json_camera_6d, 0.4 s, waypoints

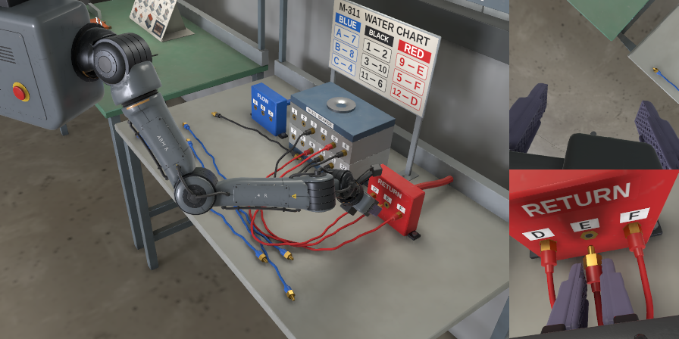R 324 105 1386, 59 34 73, 54 50 -68, 18. L -650 -682 1699, 1 80 59, 90 26 -36, 94. Base. Camera 1771, -1 -80 -59
{"right": {"position": [0.324, 0.105, 1.386], "rotation": [0.595, -0.796, -0.111, 0.542, 0.500, -0.675], "gripper": 0.018}, "left": {"position": [-0.650, -0.682, 1.699], "rotation": [0.443, -0.536, 0.718, 0.896, 0.256, -0.362], "gripper": 0.094}, "base": [0.000, 0.000, 0.000]}

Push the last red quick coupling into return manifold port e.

{"right": {"position": [0.331, 0.107, 1.394], "rotation": [0.593, -0.797, -0.115, 0.543, 0.501, -0.674], "gripper": 0.000}, "left": {"position": [-0.651, -0.682, 1.698], "rotation": [0.443, -0.537, 0.718, 0.896, 0.256, -0.362], "gripper": 0.094}, "base": [0.000, 0.000, 0.000]}
